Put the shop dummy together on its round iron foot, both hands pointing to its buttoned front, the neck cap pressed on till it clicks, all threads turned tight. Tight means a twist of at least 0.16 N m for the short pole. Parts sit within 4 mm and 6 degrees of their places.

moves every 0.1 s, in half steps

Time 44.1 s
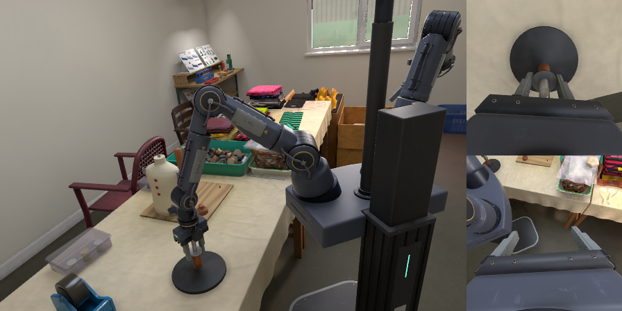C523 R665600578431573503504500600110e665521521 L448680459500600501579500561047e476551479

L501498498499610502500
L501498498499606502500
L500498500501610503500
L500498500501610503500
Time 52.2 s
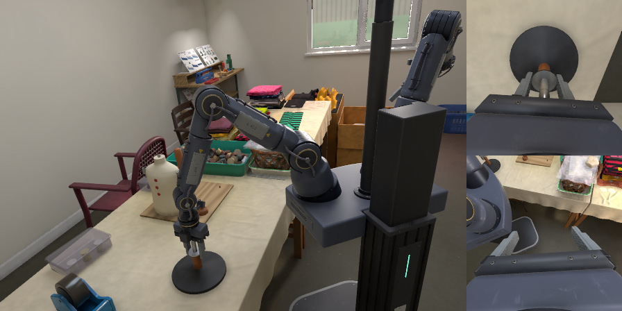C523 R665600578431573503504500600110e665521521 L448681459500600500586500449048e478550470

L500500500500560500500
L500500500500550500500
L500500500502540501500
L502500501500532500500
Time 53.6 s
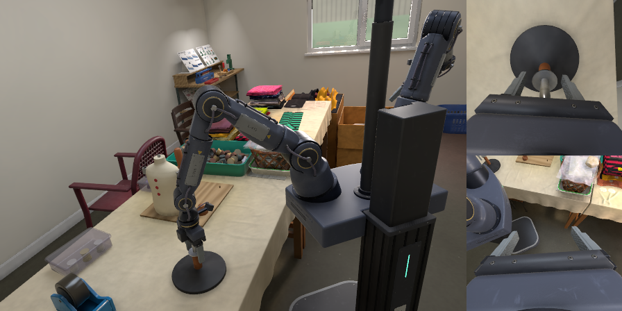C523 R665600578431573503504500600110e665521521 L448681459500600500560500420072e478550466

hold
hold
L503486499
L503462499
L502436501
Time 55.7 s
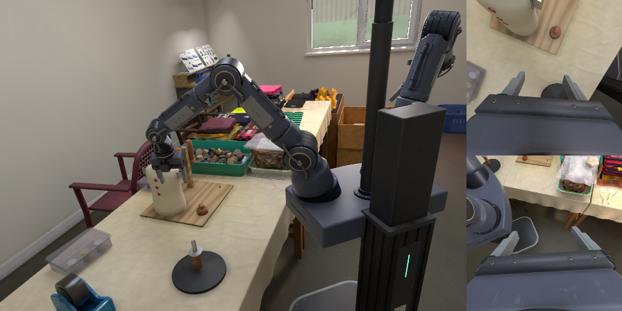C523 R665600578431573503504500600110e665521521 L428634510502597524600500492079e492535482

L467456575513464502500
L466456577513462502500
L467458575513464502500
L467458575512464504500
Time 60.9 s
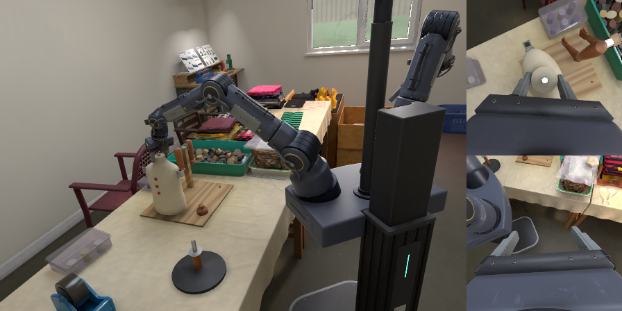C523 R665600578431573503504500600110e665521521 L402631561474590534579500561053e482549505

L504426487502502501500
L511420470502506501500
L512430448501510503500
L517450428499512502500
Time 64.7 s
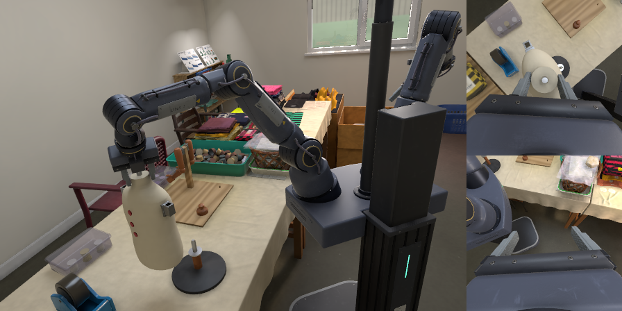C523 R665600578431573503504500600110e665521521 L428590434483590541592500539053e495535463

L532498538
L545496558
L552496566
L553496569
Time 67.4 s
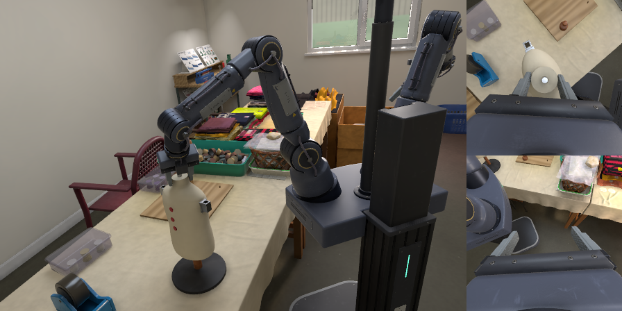C523 R665600578431573503504500600110e665521521 L447608460483590540593500538053e517521474

L501520498
L501518498500498500526
L501510498
L503502499
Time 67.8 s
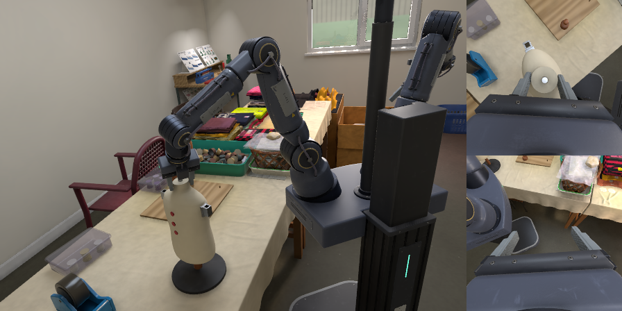C523 R665600578431573503504500600110e665521521 L447611460483590541592500539053e515522473

hold
hold
hold
hold
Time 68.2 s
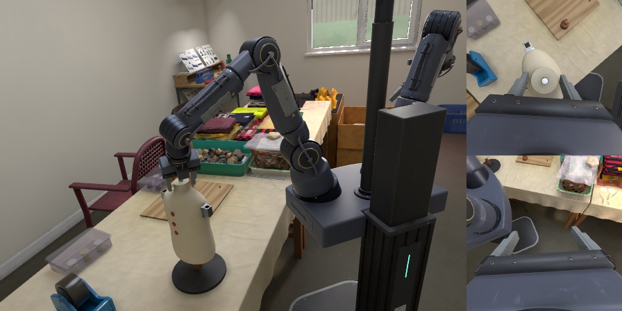C523 R665600578431573503504500600110e665521521 L447611460483590540592500539071e516522473

hold
hold
hold
L501496498
L504478491
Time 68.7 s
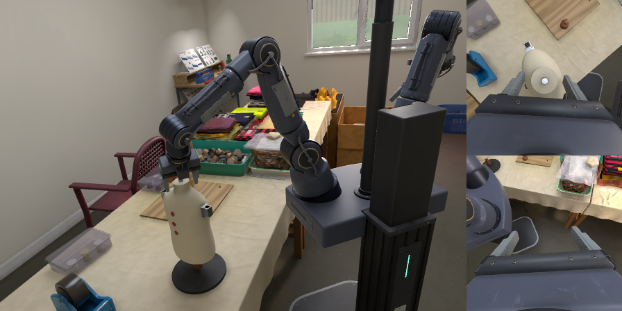C523 R665600578431573503504500600110e665521521 L447611460483590540592500539079e516522473

L509458482500500500483
L508444484500502500500
L506444496
L497464525502504501500
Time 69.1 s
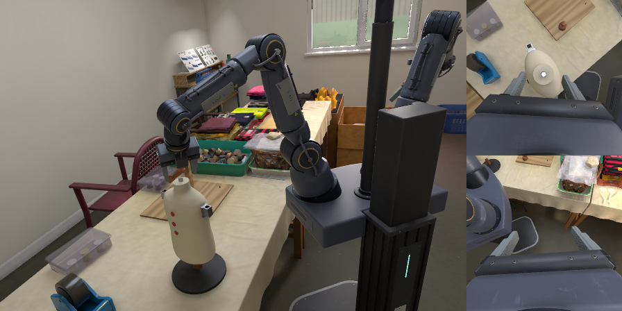C523 R665600578431573503504500600110e665521521 L449600458483590540593500538067e520521474

L488490556
L480508582502506501500
L475514597502508501500
L472516607502508501500
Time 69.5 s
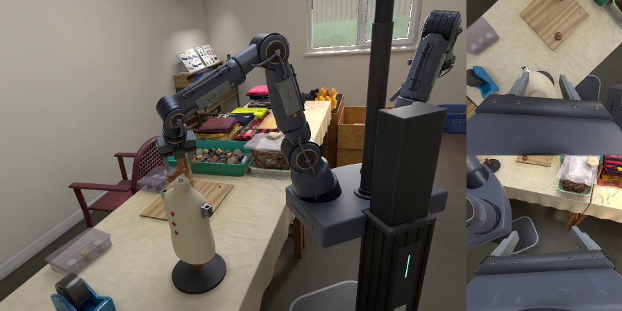C523 R665600578431573503504500600110e665521521 L444602477485589542594500533062e522520474

L473516605502506501500
L475516606502506501500
L474516607502508501500
L473514605502508501500
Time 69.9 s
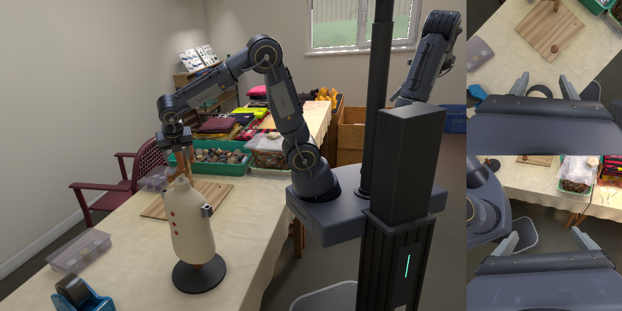C523 R665600578431573503504500600110e665521521 L438605500487589544596500528062e518521473

L472514607502508501500
L475516606502506501500
L475516606502506501500
L473514605504506502500e446526509
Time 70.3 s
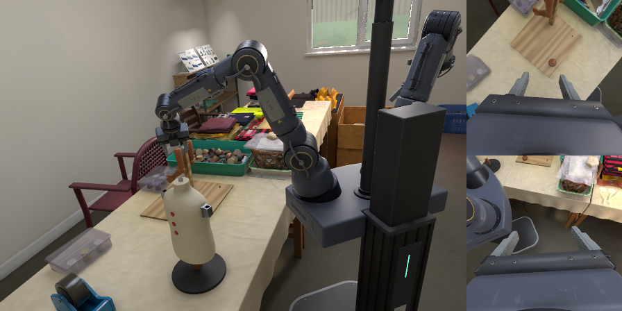C523 R665600578431573503504500600110e665521521 L432609523489588545597500523062e509525475

L472516607504508502500
L473516600502508501500
L474514607502508501500
L474514603502506501500
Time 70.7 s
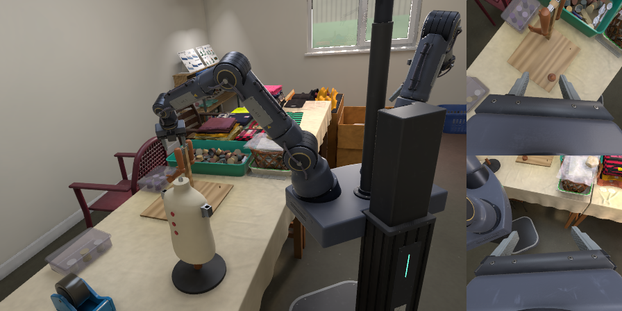C523 R665600578431573503504500600110e665521521 L426613547492588547599500517062e496532480

L476516604504506502500
L474516603504506502500
L473516605502506501500
L474514603502508501500
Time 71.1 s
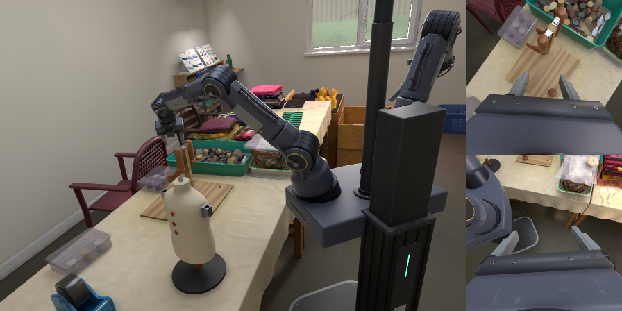C523 R665600578431573503504500600110e665521521 L420616569494587548599500512062e485542493

L475516601502508501500
L479526588502504501500
L485536571502502501500
L492538547
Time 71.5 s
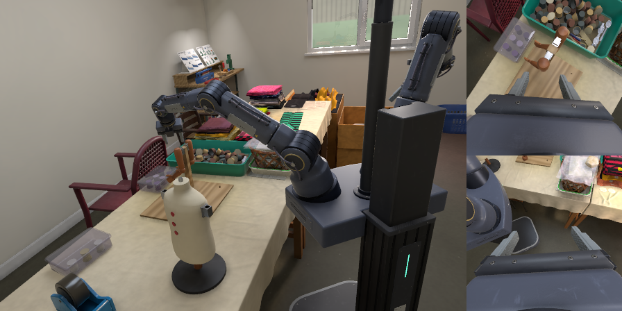C523 R665600578431573503504500600110e665521521 L416623588496587549600499509062e478556507

L496532527
L499516511
hold
L502498496
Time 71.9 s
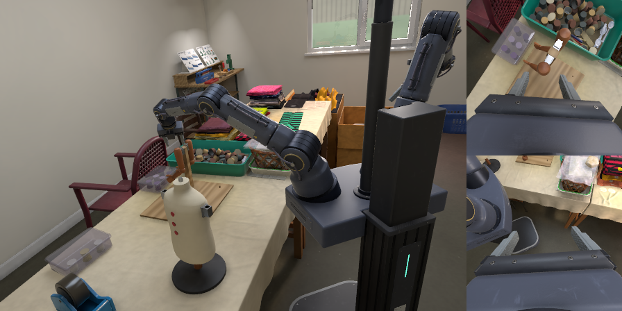C523 R665600578431573503504500600110e665521521 L416626590496587549600500509062e477559511

hold
hold
L501498498502502501500
hold
L501498498500500500500
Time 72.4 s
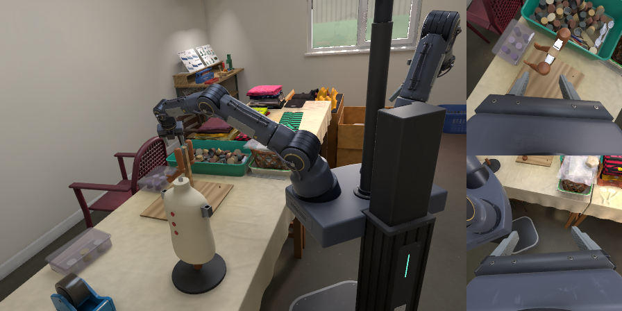C523 R665600578431573503504500600110e665521521 L416626590496586550600500508062e476559510

hold
hold
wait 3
L504498497
hold
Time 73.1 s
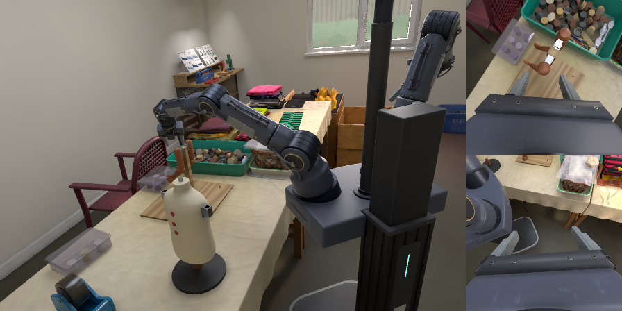C523 R665600578431573503504500600110e665521521 L416626590496587550600500508062e476559510

hold
hold
L500512504
L498526513e489522508
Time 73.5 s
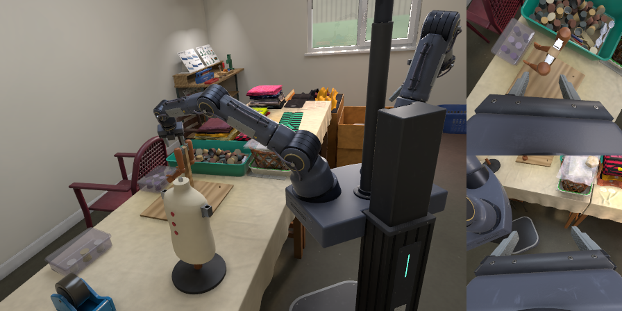C523 R665600578431573503504500600110e665521521 L416628591496587550600500508062e476560511

L497536519e488530512
L497538519
L499538520
L500530518499500502460
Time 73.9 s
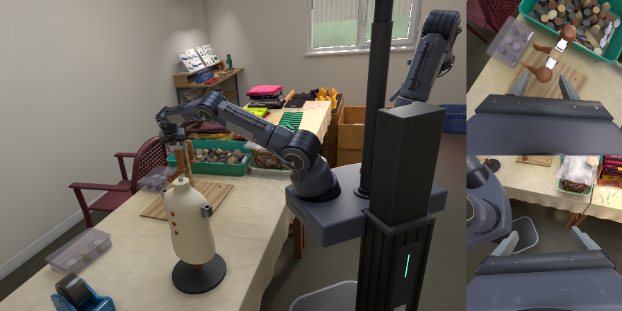C523 R665600578431573503504500600110e665520521 L415637595496587550600500508062e474566514

L501526516500500500460
L499520511502500501460
L500512504
L502500501500500500460
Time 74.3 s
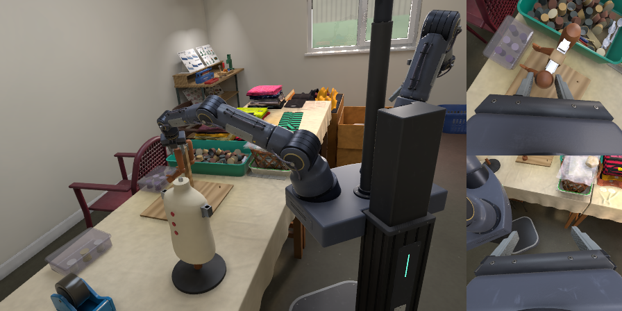C523 R665600578431573503504500600110e665520521 L415641597496587550600500508044e473570516

L503498499500500500460
L503498499500500500490
L503498499500500500490
L503498499500500500490
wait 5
L503476499
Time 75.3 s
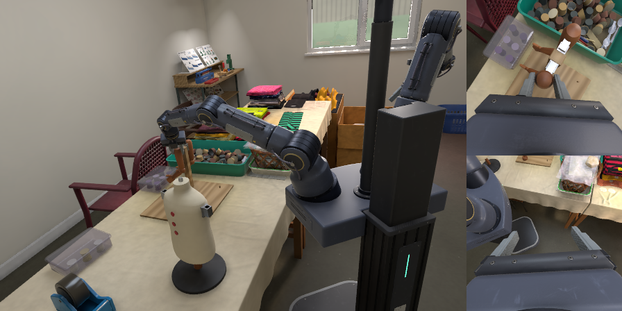C523 R665600578431573503504500600110e665520521 L415641598496587550600500509037e473570517

L504450497
L507428495
L512426488500504500500
L526438475499508502500
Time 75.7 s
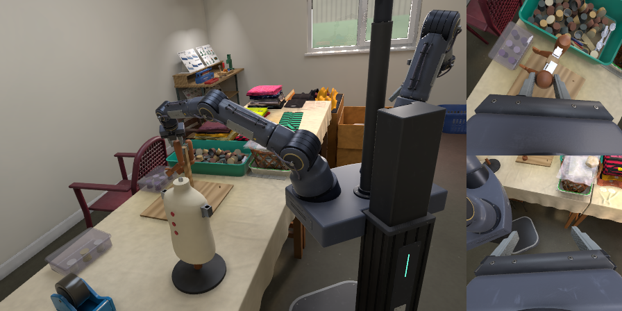C523 R665600578431573503504500600110e665520521 L416630597496587550600500508037e476564515

L542450460499514502500
L561460443499520502500
L575470434496524503500
L581472431496524503500
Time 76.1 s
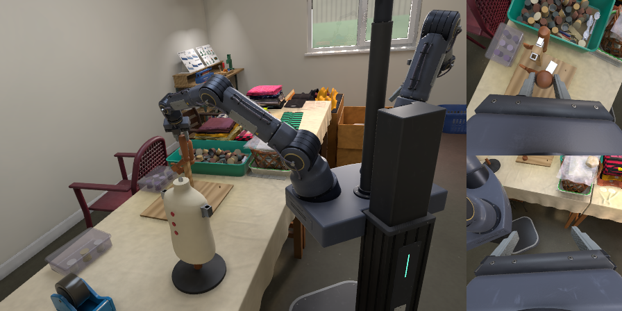C523 R665600578431573503504500600110e665520521 L426621588500587549600502496037e481549504

L585472428496526503500
L585472432496526503500
L589474437496526503500
L595474447496526503500
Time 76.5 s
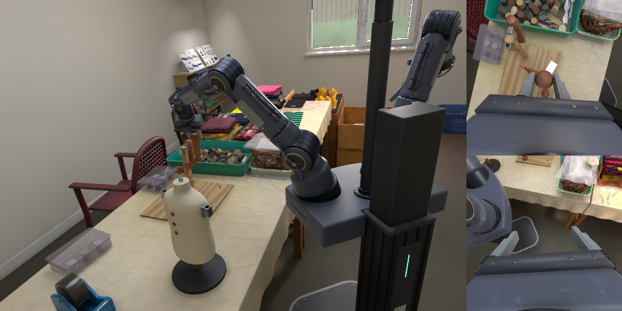C523 R665600578431573503504500600110e665521521 L446615572508589546597504476037e492535490

L602474456496524503500
L607474468496522503500
L607476482497520501500
L610476494499520502500
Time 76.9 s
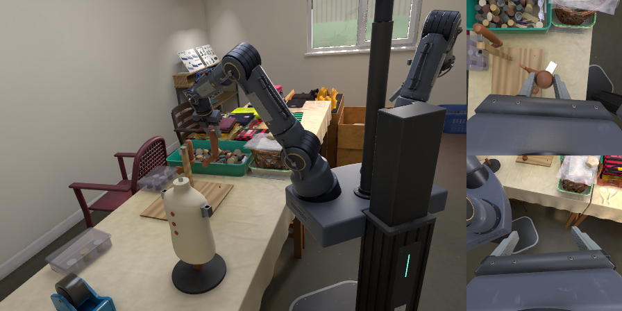C523 R665600578431573503504500600110e665521521 L469610565513590542591506460037e504526482

L607478504499516502500
L606482512499514502500
L608482520499512502500
L603482522499512502500
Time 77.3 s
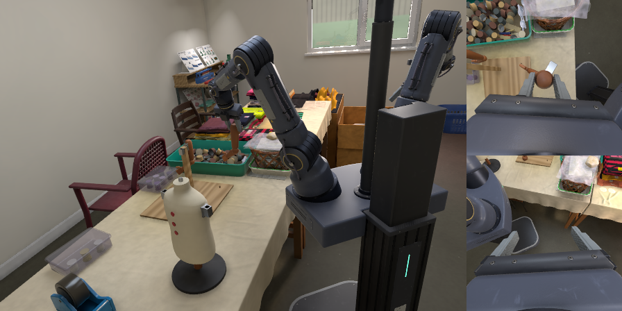C523 R665600578431573503504500600110e665521521 L489606567515590540587507451037e512523478

L605482523500512500500
L607482524500512500500
L605482523499512502500
L607482524499512502500
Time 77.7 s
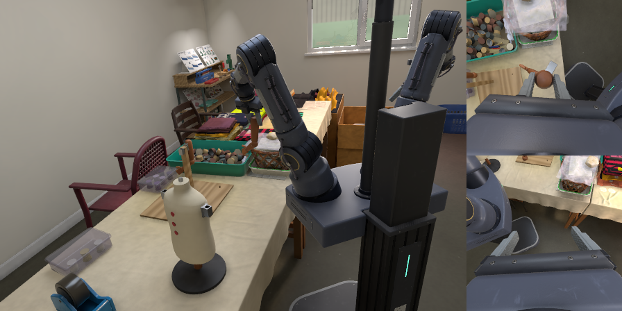C523 R665600578431573503504500600110e665521521 L515603573518591537582507443037e513522478

L607484524500512500500
L605484523502512501500e484508528
L605482523501512503500
L604482524499512502500
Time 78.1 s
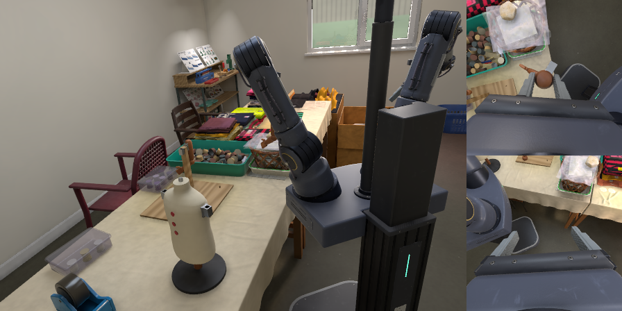C523 R665600578431573503504500600110e665521521 L538599578519592535576509436037e510524484

L606482525500512500500
L599484522502510501500
L591484518502510501500
L569486514500508500500
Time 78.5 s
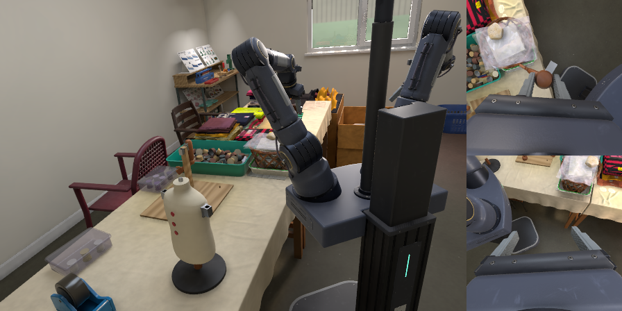C523 R665600578431573503504500600110e665521521 L559596583521592533571509430037e510525497

L543490508500504500500
L521494502
hold
hold
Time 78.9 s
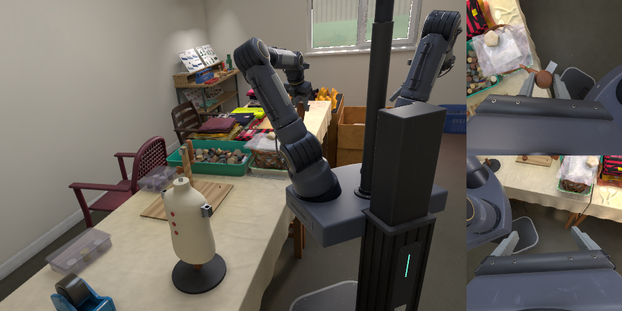C523 R665600578431573503504500600110e665521521 L565595585522592533569509429037e511526501

hold
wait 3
L497500496
hold
L497498496
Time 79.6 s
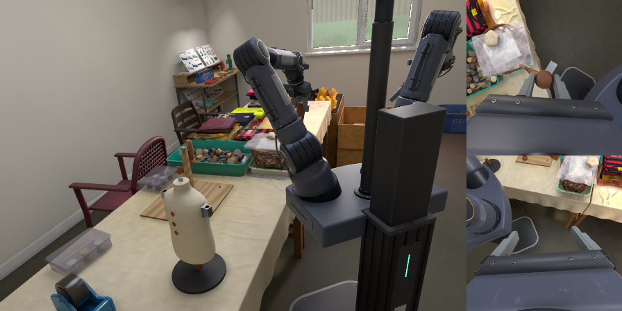C523 R665600578431573503504500600110e665521521 L565596585522592533569509428037e511526501

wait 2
B500500501
B500499504
B500499509
B500498515
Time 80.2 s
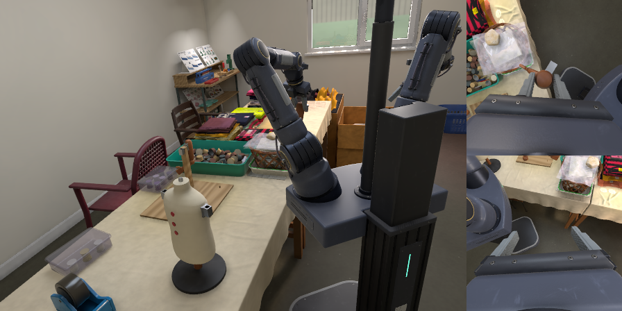C523 R664600579431573502503500600110e665521522 L564595584521592533570509429037e511526500

B500498521
B500497526
B500496531
B500495536
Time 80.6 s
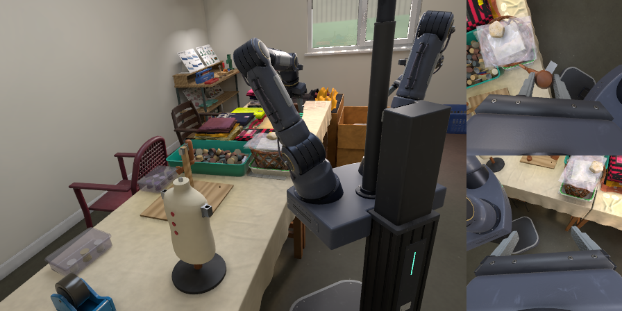C523 R658600584431573497495500600110e663521527 L557595582519592534575509435037e511526494

B500495541
B500495544
B501494549
B501494553
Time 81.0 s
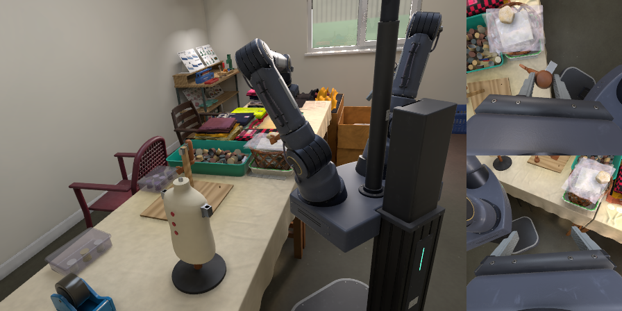C523 R646600593432573488482500598110e658521537 L547595577514592537583509445037e513526483

B500493558
B500493562
B501492566
B501492567
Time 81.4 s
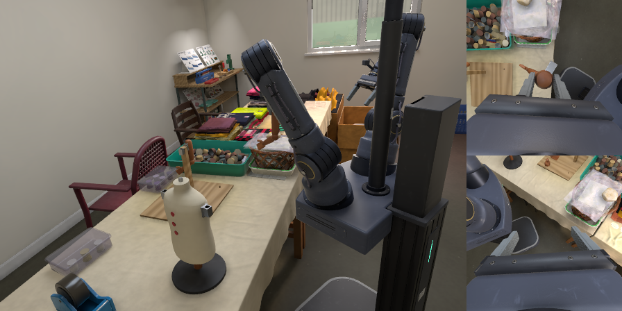C523 R628600601436573475464500593110e650521548 L533595567507592539592509462037e517526468

B500491571
B500491574
B501491577
B501491581
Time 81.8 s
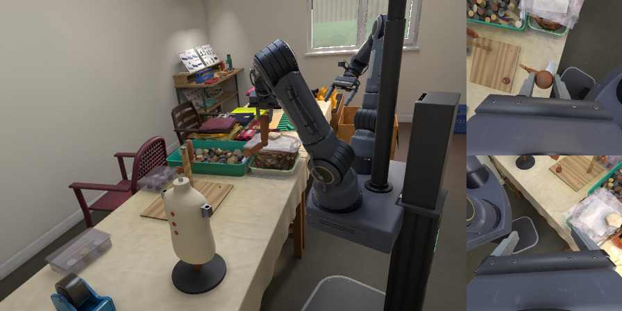C523 R604600607443572462444500583110e638521560 L520595552498592539598509483037e526526453

B501490581
B501490582
B501490584
B501490585
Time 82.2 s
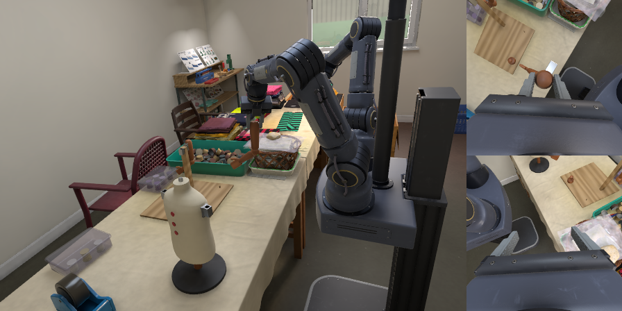C523 R577600607454573449425500567110e621521570 L508595533489592537599509508037e539526438

B501490586
B501490586
B501490588
B501490587
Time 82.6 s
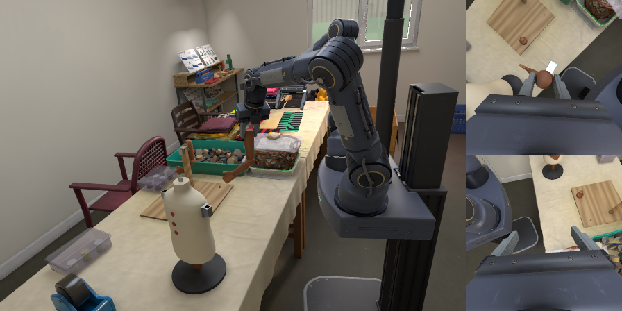C523 R550600599469573438411500545110e602521575 L502595510479592533594509533037e557526426

B501489586
B500489585
B500490585
B501491584
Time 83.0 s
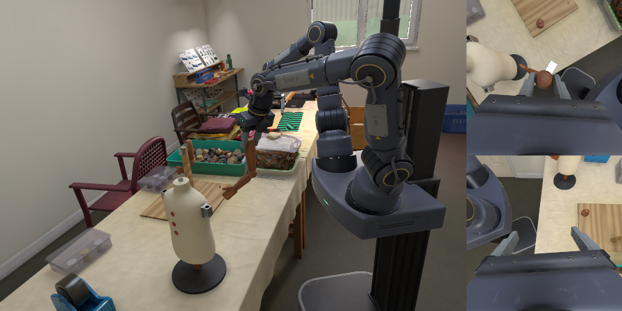C523 R526600585486572433402500520110e582521575 L503595487471592527582509557037e577526420

B501491579
B501490578
B501491575
B501491573
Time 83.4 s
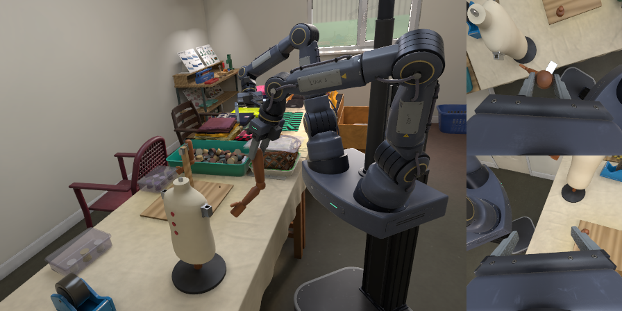C523 R509600569500573431400500500110e564521571 L507595469466592520568509572037e596526418

B500491571
B500492566
B501493565
B501493561
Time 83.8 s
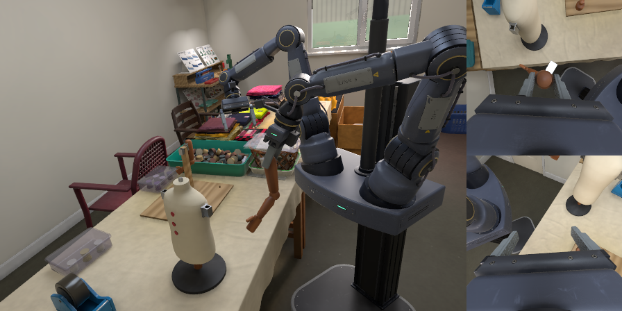C523 R496600551515573433402500479110e550521564 L515595452463592513552509585037e612526421

B500493557
B500494552
B500494547
B500495544
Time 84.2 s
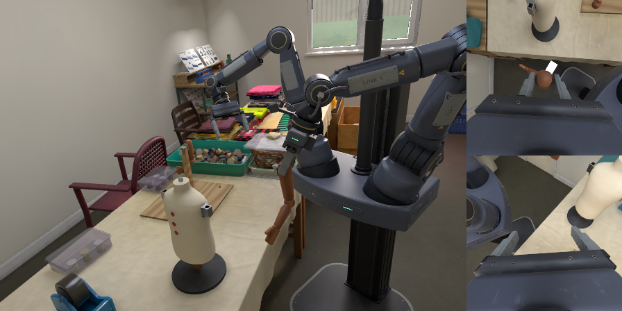C523 R489600534526573436407500463110e541521556 L524595440461592506537509592037e624526425

B500495539
B501496533
B501497529
B500497525
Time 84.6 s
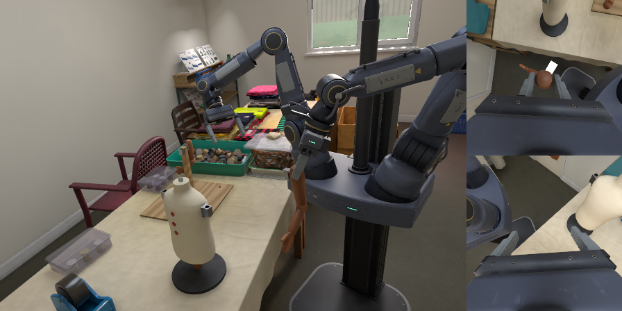C523 R485600521533573440412500452110e535521550 L532595432461592502525509596037e632526429

B500498518
B500498513
B500499508
L503498501
